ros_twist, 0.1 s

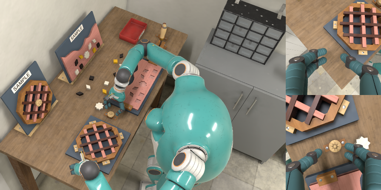R 360 -151 63, 14 20 -97, 80 -60 0, 50, tips 0 -34 145, 12 33 146, -12 33 146. L 454 204 122, 22 -44 -87, -91 -42 -1, 30, tips 0 25 146, 12 -23 146, -12 -23 146. Base. Camera 311 788 1462, -6 -60 -80, -99 -7 12

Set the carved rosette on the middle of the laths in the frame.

right_twist: {linear: {x: 0.013, y: 0.011, z: -0.063}, angular: {x: -0.19, y: 0.10, z: -0.07}}
right_gripper: {position: 0.050}
right_thumb: {thumb_x: 0.000, thumb_y: 0.000, thumb_z: 0.000}
right_index: {index_x: 0.000, index_y: 0.000, index_z: 0.000}
right_middle: {middle_x: 0.000, middle_y: 0.000, middle_z: 0.000}
left_twist: {linear: {x: 0.000, y: 0.000, z: 0.000}, angular: {x: 0.00, y: 0.00, z: 0.00}}
left_gripper: {position: 0.030}
left_thumb: {thumb_x: 0.000, thumb_y: 0.000, thumb_z: 0.000}
left_index: {index_x: 0.000, index_y: 0.000, index_z: 0.000}
left_middle: {middle_x: 0.000, middle_y: 0.000, middle_z: 0.000}
cmd_vel: {linear: {x: 0.000, y: 0.000}, angular: {z: 0.00}}
